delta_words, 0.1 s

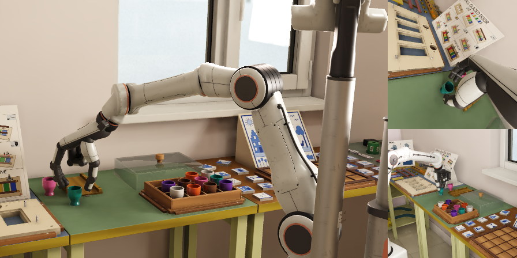R -315 537 1616, -3 100 1, -96 -3 28, 56, tips 21 28 177, 34 106 178, 9 104 178, -14 57 94, -30 55 84. Base. Camera 1382, 1 22 98, 100 -4 0

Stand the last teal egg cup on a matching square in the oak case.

R down 11 tipaway 0 close 7t500504500i500496500m500495500r500500500l500500499 B500500500
